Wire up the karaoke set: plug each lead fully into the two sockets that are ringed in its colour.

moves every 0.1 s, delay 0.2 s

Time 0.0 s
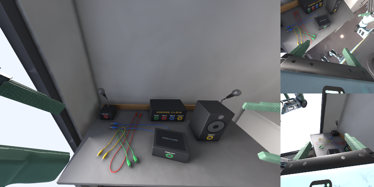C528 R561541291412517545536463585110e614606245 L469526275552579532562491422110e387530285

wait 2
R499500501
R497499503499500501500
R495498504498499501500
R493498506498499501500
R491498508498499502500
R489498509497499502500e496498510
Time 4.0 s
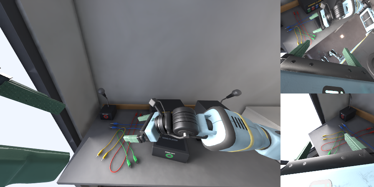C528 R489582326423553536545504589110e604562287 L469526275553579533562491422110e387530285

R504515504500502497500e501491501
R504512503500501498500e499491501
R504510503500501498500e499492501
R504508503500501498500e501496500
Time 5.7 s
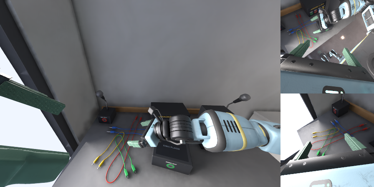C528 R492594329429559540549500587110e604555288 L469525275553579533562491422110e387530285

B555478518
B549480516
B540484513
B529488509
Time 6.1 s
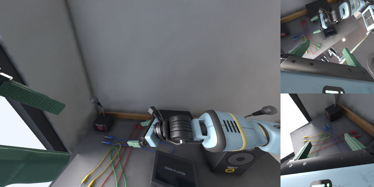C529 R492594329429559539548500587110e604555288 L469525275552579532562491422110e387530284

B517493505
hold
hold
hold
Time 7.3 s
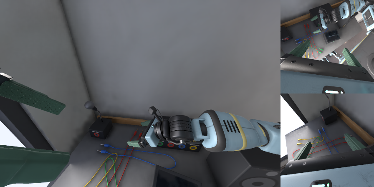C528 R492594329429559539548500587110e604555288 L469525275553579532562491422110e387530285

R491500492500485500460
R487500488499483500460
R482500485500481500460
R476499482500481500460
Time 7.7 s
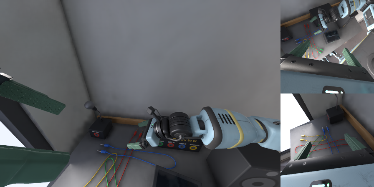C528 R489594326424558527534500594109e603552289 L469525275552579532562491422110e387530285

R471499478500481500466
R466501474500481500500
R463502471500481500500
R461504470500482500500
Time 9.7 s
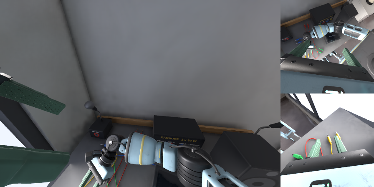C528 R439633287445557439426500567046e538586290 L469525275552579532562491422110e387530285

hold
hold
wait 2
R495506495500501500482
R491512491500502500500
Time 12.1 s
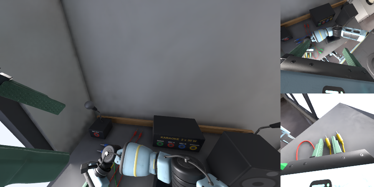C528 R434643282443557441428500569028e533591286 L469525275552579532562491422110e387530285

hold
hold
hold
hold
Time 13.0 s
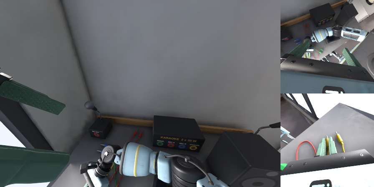C528 R434641283442557442429500570011e534590286 L469525275553579532562491422110e387530285

R508465525499512500500
R509467526500512500500
R511468529500512500500
R512469530500513500500
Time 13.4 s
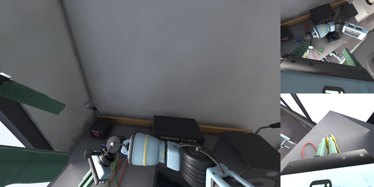C528 R437627292434557451441500581011e544584292 L469525275553579532562491422110e387530285

R513470530500513500500
R512469529500513500500
R511467527500512501500
R510465525500512501500e518474507
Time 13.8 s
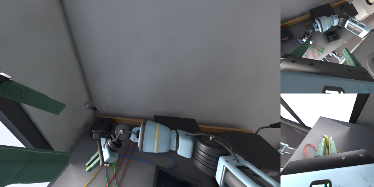C528 R442614304426557465457500590011e554576297 L469525275553579532562491422110e387530285

R508463522500512501500
R506461519500512501500
R505460516500511502500
R504459513500511502500
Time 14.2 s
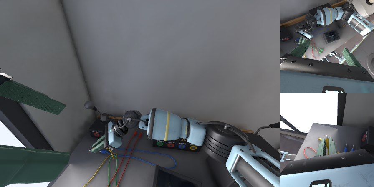C528 R446598315420556479474500597011e561566300 L469526275553579532562491422110e387530285

R503458513500511502500
R503458512500511502500
R503459513500510502500
R503459512500510502500
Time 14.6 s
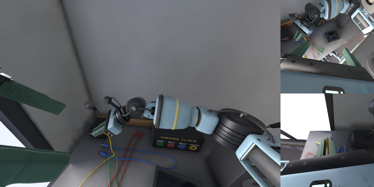C528 R448580322416554492491500600011e566554301 L469526275553579532562491422110e387530285

R503461512500510502500e506469497
R502464510500509502500e505470496
R502473508500507502500
R501481506500505501500
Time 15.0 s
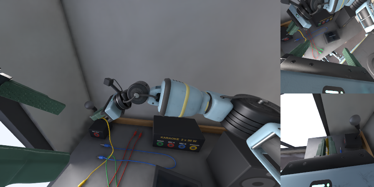C528 R450562327414551505506500600011e569541300 L469526275553579532562491422110e387530285

R501490503
R500497501
hold
hold
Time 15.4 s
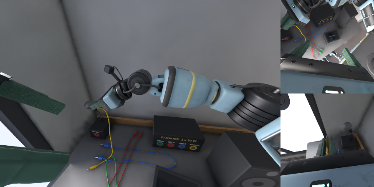C528 R450553329414550511513500599011e569534299 L469525275553579532562491422110e387530285

R501490501500501500500
R502480503500501501500
R503471505500501501500
R503468506500501501500
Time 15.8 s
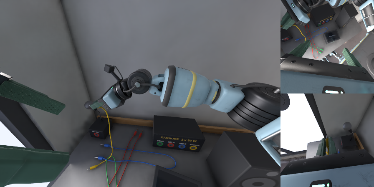C528 R450552330414550512514500599011e569533299 L469525275553579532562491422110e387530285

R503465505501501501500
R504465505501502501500
R505466504500502502500
R506465503500502502500
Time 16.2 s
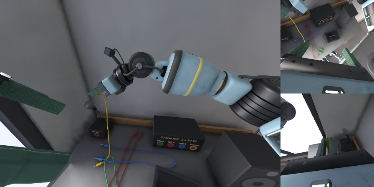C528 R452538332414549513515500599011e569528298 L469525275553579532562491422110e387530285

R508466502501502502500
R510466501501502502500
R511467499500502502500
R512468497500502503500
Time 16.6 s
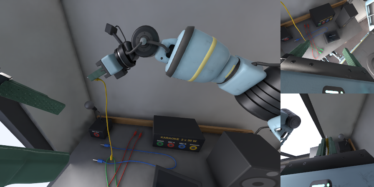C528 R454523333413546516518500598011e569522296 L469525275553579532562491422110e387530285

R512469497501502503500
R513472497501502502500e509485492
R511478497500501502500
R507484497500501502500
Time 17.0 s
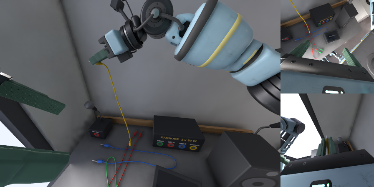C528 R460509332412543519521500598011e572517294 L469525275553579532562491422110e387530285

R504492499
hold
hold
hold
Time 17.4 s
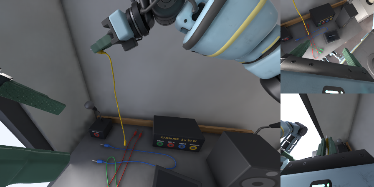C528 R463502331411540521523500597011e574513292 L469526275552579532562491422110e387530285

hold
hold
hold
hold
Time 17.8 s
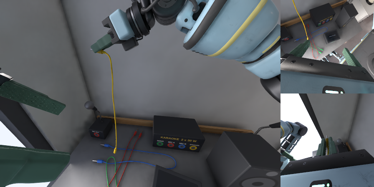C528 R463502331411540521523500597011e575513292 L469526275553579532562491422110e387530285

hold
hold
hold
B500500499
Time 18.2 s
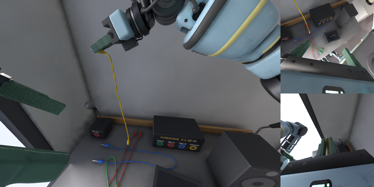C528 R463502331411540521522500597011e574513292 L469526275553579532562491422110e387530285

B500501494
B500501484
B500502473
B499503462
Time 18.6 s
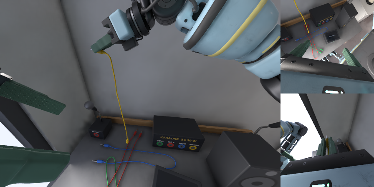C528 R463502331411540520522500597011e574513292 L469526275553579532562491422110e387530285

B499504453
B499505444
B500506436
B500507431
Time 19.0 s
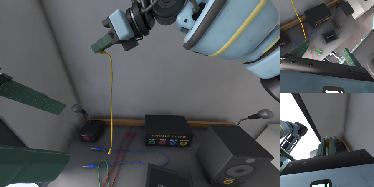C528 R463502331411540521523500597011e574513292 L469526275553579532562491422110e387530285

B499507426
B499507422
B499507420
B500507421
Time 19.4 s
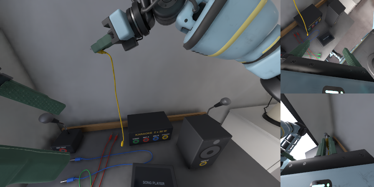C529 R463502331411540521523500597010e575513291 L469526275553579532562491422110e387530284

B500507422
B499506424
B499506428
B499506434
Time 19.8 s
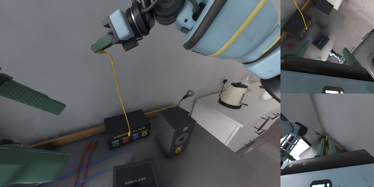C528 R463502331411540521523500597010e575513292 L469526275552579532562491422110e387530285

B500505443
B500504451
B500504460
B499503469
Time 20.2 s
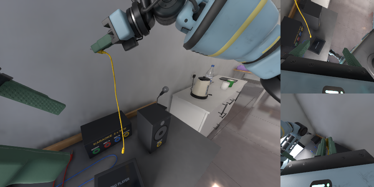C528 R463502331411540521522500597010e575514292 L469526275552579532562491422110e387530285

B499502480
B500500491
hold
hold
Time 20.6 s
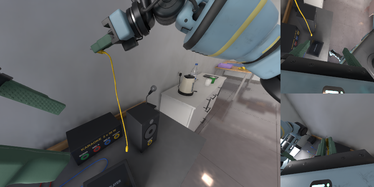C528 R463502331411540520522500597010e574513292 L469526275552579532562491422110e387530285

hold
hold
hold
hold
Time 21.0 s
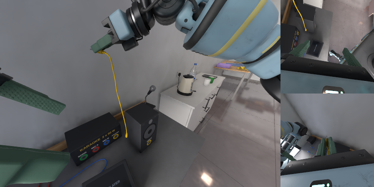C529 R463502331411540520522500597010e574513292 L469526275552579532562491422110e387530285

hold
hold
hold
hold
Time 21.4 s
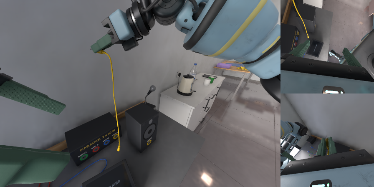C528 R463502331411540520522500597010e574513292 L469526275552579532562491422110e387530285

hold
hold
hold
hold
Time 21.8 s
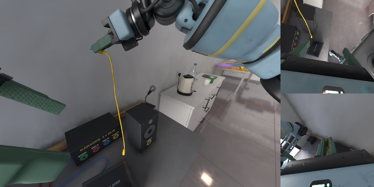C528 R463502331411540520522500597010e574513292 L469526275553579532562491422110e387530285

hold
hold
hold
hold
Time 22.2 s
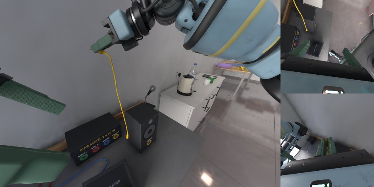C528 R463502331411540521522500597010e575513292 L469526275553579532562491422110e387530285

hold
hold
hold
hold
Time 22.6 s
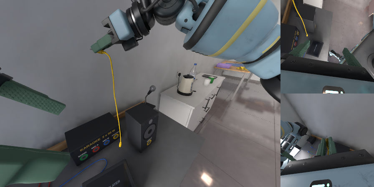C528 R463502331411540521522500597010e575513292 L469526275553579532562491422110e387530285

hold
hold
hold
hold
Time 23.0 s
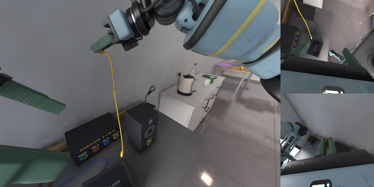C528 R463502331411540521522500597010e575513292 L469526275553579532562491422110e387530285

hold
hold
hold
hold
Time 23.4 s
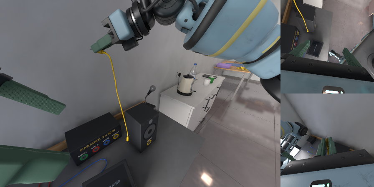C528 R463502331411540521522500597010e575513292 L469526275553579532562491422110e387530285

hold
hold
hold
hold
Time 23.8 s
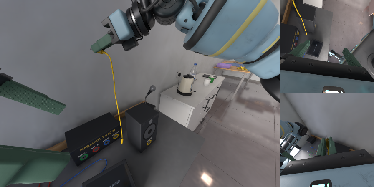C528 R463502331411540521522500597010e575513292 L469526275553579532562491422110e387530285

hold
hold
hold
hold
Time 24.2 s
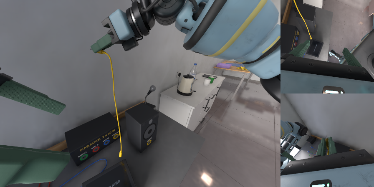C528 R463502331411540521522500597010e575513292 L469526275553579532562491422110e387530285

hold
hold
hold
hold
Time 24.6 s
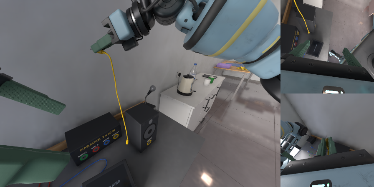C528 R463502331411540521522500597010e575513292 L469526275553579532562491422110e387530285

R511499498500499500500
R523498495
R536497494500498500500
R544497493500497500500
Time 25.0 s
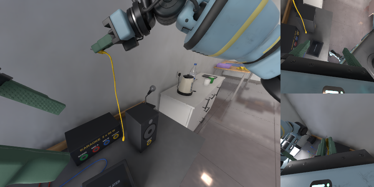C528 R465502331411540520522500598010e576514292 L469526275553579532562491422110e387530285

R548497497
R549498502500498499500
R549500510499500499500
R547500517499502500500
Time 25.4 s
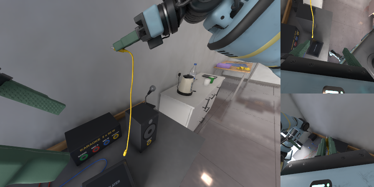C528 R482501328410540518520500598010e590518289 L469526275553579532562491422110e387530285

R544502525500503500500
R541503531500504500500
R537504536500506499500e508504496
R535504538500507500500e505500497
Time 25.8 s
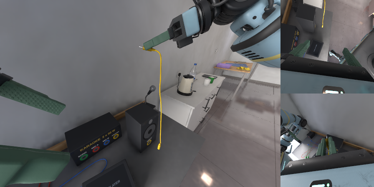C528 R503501335411540520521500598010e600523286 L469526275553579532562491422110e387530285

R533504539500507500500e501500499
R534505540500507500500e497502503
R534504540500507500500
R534506539500508500500
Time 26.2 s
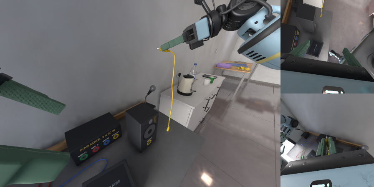C528 R519503351413540527530500595010e602524285 L469525275552579532562491422110e387530285

R534509537500508499500
R534514534500508499500
R532526526499508498500
R529537516499508498500
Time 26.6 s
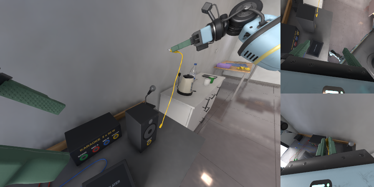C528 R534506368416541537540500592010e600525287 L469525275552579532562491422110e387530285

R522543503499507498500
R514546491498505497500 L500500501
R508547483498504497500 L499503510501500499500e491504495
R505548480498503497500 L498507521503499498500e483508490
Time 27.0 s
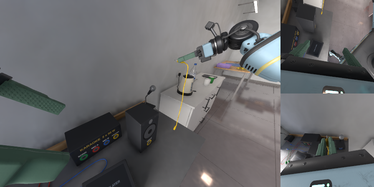C529 R546520375422544545551500586010e606532284 L469525275553579532562491422110e387530284

R503547479498503497500 L496511532504498497500
R503548479497503497500e522515479 L496514541504498497460
R504546480498503497500e519512480 L497515547505499497460
R504548480498503497500e518512479 L498517549506498497460
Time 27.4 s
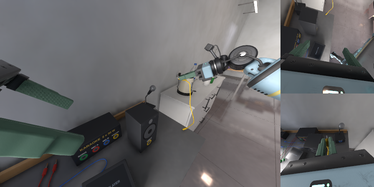C528 R549541367427549549556500583010e619542276 L468528283554576536563492423110e382534282

R503549479498503497500 L499519549506498496460
R501546479498503497500 L500518550506498496460
R497546479498503498500 L502519549506498497464
R494546479498503498500 L505520548505498497500
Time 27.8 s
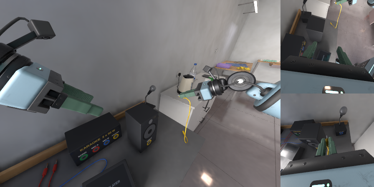C528 R550562358432554551560500580010e627547267 L468536303557570542564495423060e378547281

R492545479499503499500 L508522547505499497500
R489544480499503499500 L511523546504499497500
R485544479499503499500e502508496 L515524545504499497500
R483542480500504500500 L519524543504499498500
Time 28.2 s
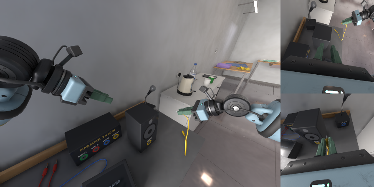C528 R548582349436557552563500577010e631553261 L470544324559565548565497424024e380558282

R481542480500504500500 L523525540503499498500
R480541481500503500500 L526525536503499498500
R478541484500503501500 L530527533
R477541488499504502500 L533528531502499499500
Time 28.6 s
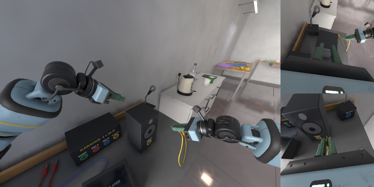C528 R541601340440558555567500574010e631558260 L477555343560560552566499425024e387566286

R475540493498504503500 L533527526
R473538498498504503500e480534511 L532527521
R474534503498504503500e479530512 L527527516
R478527505497504503500 L520526511
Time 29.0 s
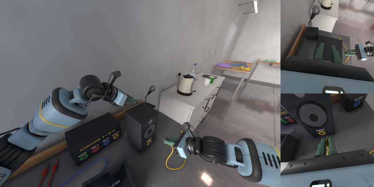C528 R530619334441558556571503571010e626572263 L490567356561558554566500425024e399572291

R483521505497503502500 L512522506500500499500
R487513505498501502500 L507516502
R493507503 L502508501
hold
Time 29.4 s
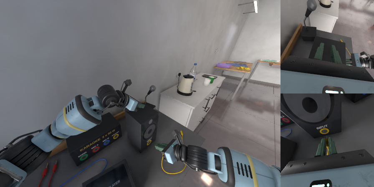C529 R521631336442558557574509566010e617583267 L499578361561558554566500425024e406577292

L500500500
hold
L500501500
R500500500 L500505500
L500509500
